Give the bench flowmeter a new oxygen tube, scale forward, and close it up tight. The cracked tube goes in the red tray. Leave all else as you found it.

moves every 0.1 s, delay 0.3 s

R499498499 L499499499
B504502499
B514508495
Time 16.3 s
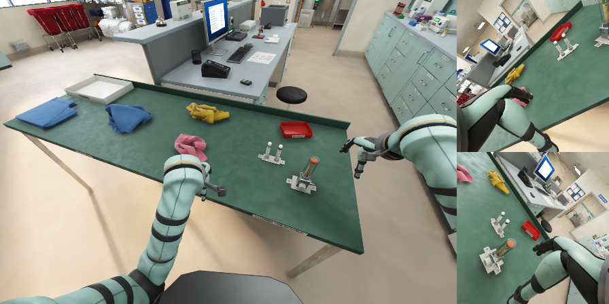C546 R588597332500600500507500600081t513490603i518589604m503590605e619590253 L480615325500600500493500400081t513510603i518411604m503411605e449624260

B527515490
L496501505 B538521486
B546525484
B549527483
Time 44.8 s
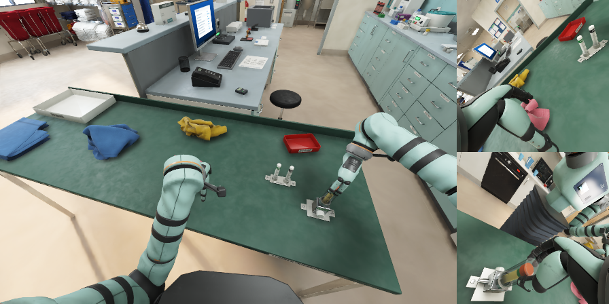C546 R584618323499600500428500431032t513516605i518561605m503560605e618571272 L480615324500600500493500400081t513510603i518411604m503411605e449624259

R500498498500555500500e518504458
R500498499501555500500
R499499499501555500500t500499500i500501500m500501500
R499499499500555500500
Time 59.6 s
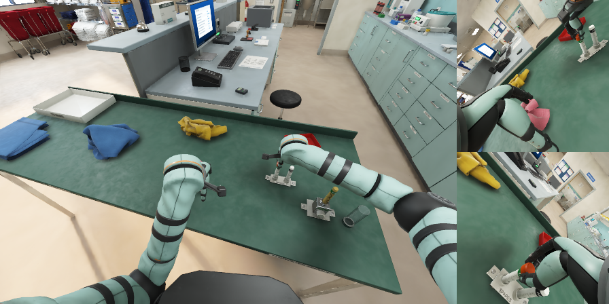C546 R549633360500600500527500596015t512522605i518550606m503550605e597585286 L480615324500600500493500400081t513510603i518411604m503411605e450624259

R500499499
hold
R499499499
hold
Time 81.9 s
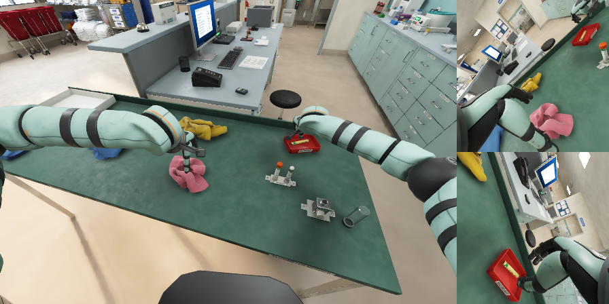C546 R569616384527595515499485599035t513516605i518563605m503563605e599568292 L470594334500600500493500400081t513510603i518411604m503411605e394543300

R476503466495510512500
R478505470495509511500
R483512477496507508500
R488520484497505505500
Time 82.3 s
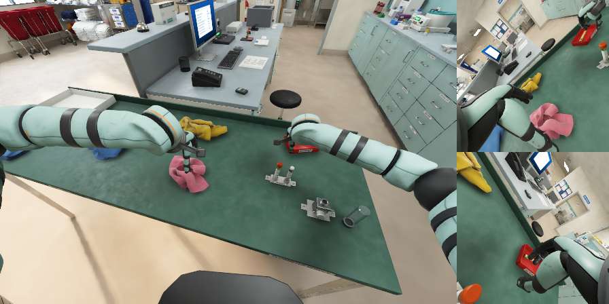C546 R557619368511599505518493598035t513516605i518563605m503563605e602571289 L470594334500600500493500400081t513510603i518411604m503411605e394544300

R494528491
R498531497
R500526498
R501518498
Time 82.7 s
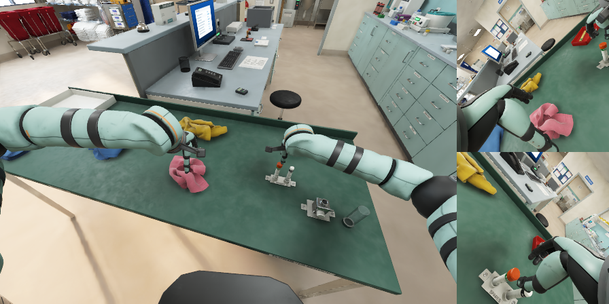C546 R550626359500600500527500596035t513516605i518563605m503563605e600577287 L470594334500600500493500400081t513510603i518411604m503411605e394544300

R500509499
hold
hold
Rt500504500i500498500m500498500
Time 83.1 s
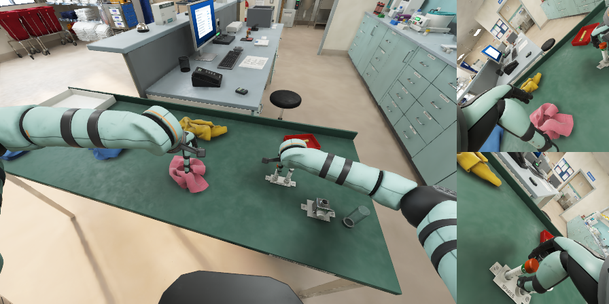C546 R550637358500600500527500596035t513516605i518563605m503563605e599582286 L470594334500600500493500400081t513510603i518411604m503411605e394544300

Rt500507500i500496500m500496500
Ri500496500
Rt500505500i500496501m500496501
Rt500505500i500496500m500496500
Ri500495500m500495500
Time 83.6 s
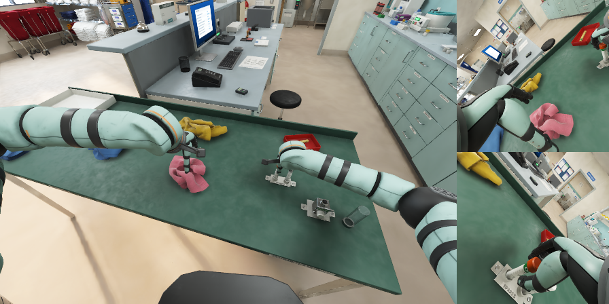C546 R550637359500600500527500596029t513520605i518561605m503561605e599582286 L470594334500600500493500400081t513510603i518411604m503411605e394544300

Rt500504500i500494500m500495500
Rt500505500i500495500m500495500
Rt500505500i500495500m500495500
Rt500505500i500494500m500495500
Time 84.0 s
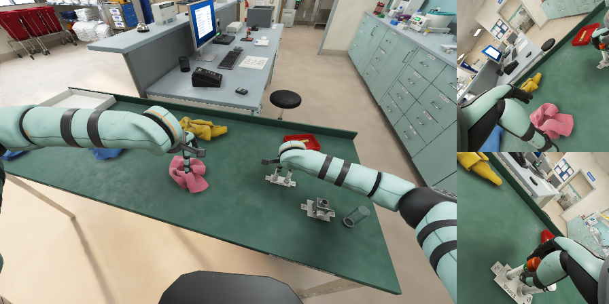C546 R550637359500600500527500596020t513525605i517557605m503556605e599582286 L470594334500600500493500400081t513510603i518411604m503411605e394544300

Rt500499500i500499500m500495500
Rm500495500
Rt500502499i500498499m500499500
Rt500510497i500493498
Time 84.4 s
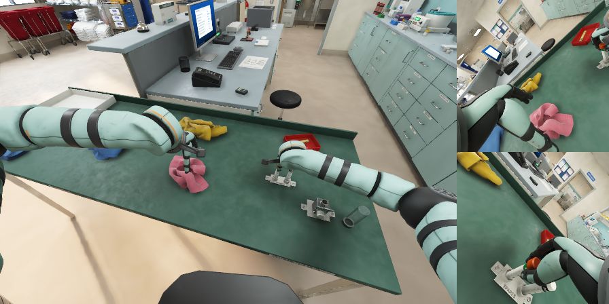C546 R550637359500600500527500596011t513528605i518552606m503550605e599582286 L470594334500600500493500400081t513510603i518411604m503411605e394544300

Rt501514496i500491498m501499499
hold
Rt501511497m500497498
Ri499491497m500497498
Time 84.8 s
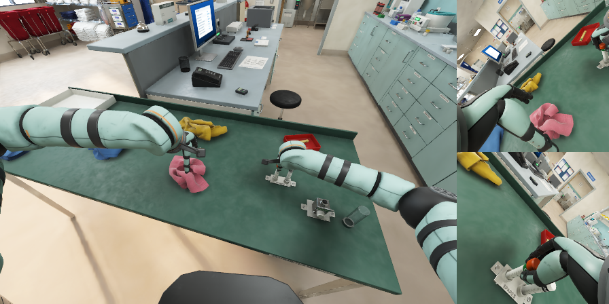C546 R550637359500600500527500596010t512528605i518551606m503549606e599582286 L470594334500600500493500400081t513510603i518411604m503411605e394544300

hold
hold
hold
hold
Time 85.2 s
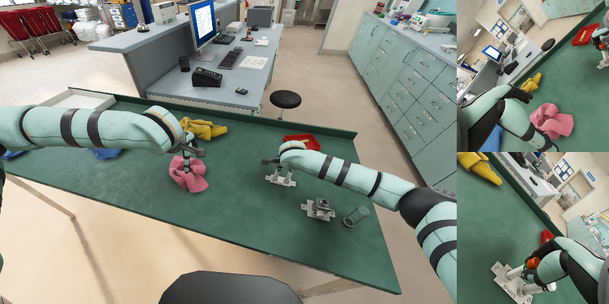C546 R550637359500600500527500596009t512528605i518551606m503548605e599582286 L470594334500600500493500400081t513510603i518411604m503411605e394544300

hold
hold
Rt503511497
hold
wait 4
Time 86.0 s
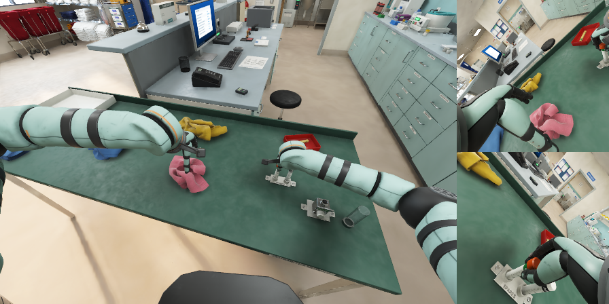C546 R550637359500600500527500596009t513528605i518551606m503548605e599582286 L470594334500600500493500400081t513510603i518411604m503411605e394544300

R500489499
R500478499
R501466498e507482504
R502456496e509476504
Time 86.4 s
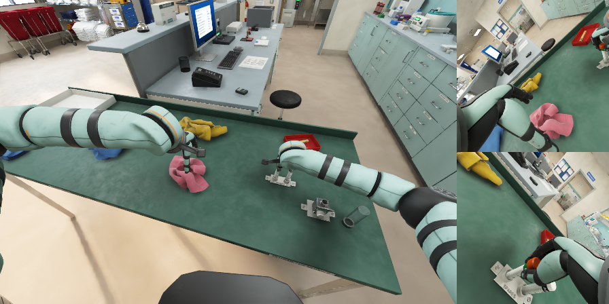C546 R550635359500600500527500596009t513528605i518551606m503548605e599581286 L470594334500600500493500400081t513510603i518411604m503411605e394544300

R507452491e513475500
R513453486t502513496i499490497e519474494
R520460478t502514496m500497499
R527468472t502515495i499489496
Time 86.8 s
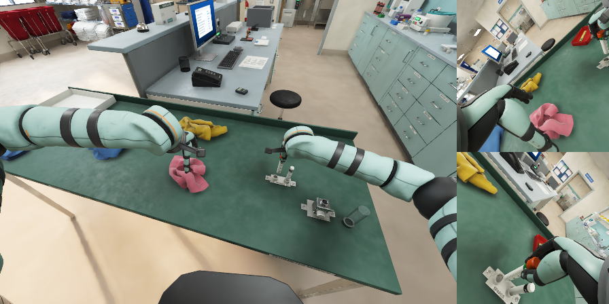C546 R551618357500600500527500596009t513528605i518551606m503548605e604572287 L470594334500600500493500400081t513510603i518411604m503411605e394544300

R533479467
R535489463
R536495462m501496498
R536499463
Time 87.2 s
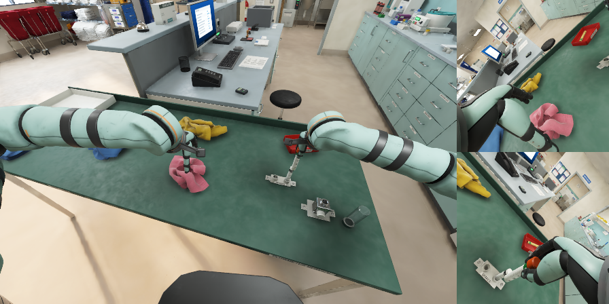C546 R560605347500600501527499596008t513529605i518551606m503548605e613564281 L470594334500600500493500400081t513510603i518411604m503411605e394543300

R533506465
R530514468
R522522476t502512496i499490496
R513527485t502510497i499491497m500498499
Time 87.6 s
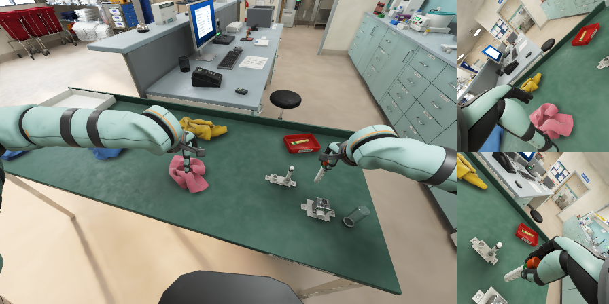C546 R578605330500600500527500596008t513529605i519551606m504548605e628554258 L470594334500600500493500400081t513510603i518411604m503411605e394544300

R506525493
R501518498
R499509499
hold
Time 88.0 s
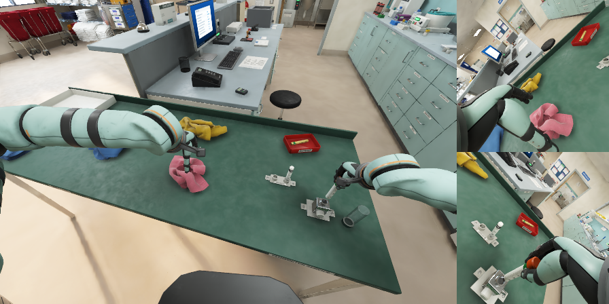C546 R585616323500600500527500596009t514529605i519551606m504548605e631555250 L470594335500600500493500400081t513510603i518411604m503411605e394544300

hold
hold
hold
hold
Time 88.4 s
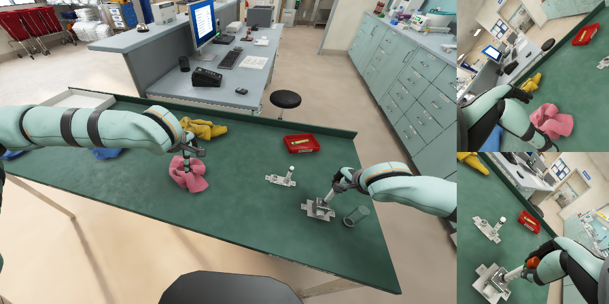C546 R585619323500600500527500596009t514529605i519551606m504548605e631557249 L470594334500600500493500400081t513510603i518411604m503411605e394544300

hold
R499500500
R498502501
R498503500
R499503499
R500504499
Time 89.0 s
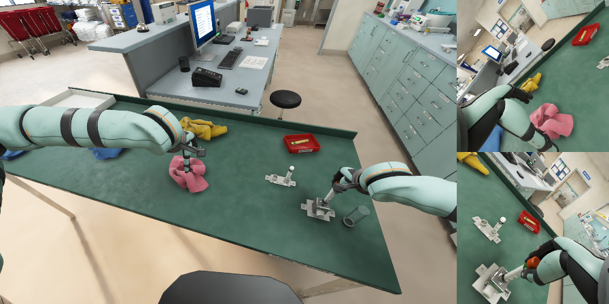C546 R584619323500600500527500596009t514529605i519551606m504548605e631558250 L470594334500600500493500400081t513510603i518411604m503411605e394544300

R500504500
R499503499
R499503499
R499503499
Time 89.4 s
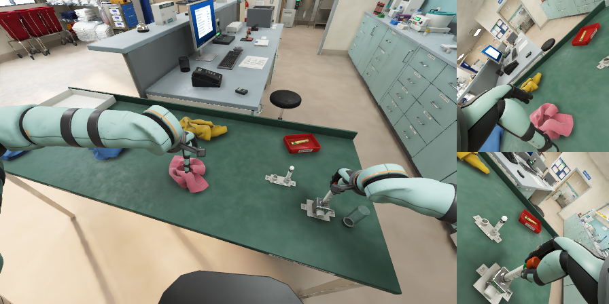C546 R584622323500600500527500596009t514529605i519551606m504548605e630559250 L470594334500600500493500400081t513510603i518411604m503411605e394544300

R500503499
hold
R499500498500500501500
Rt502512496i498489497m500497499
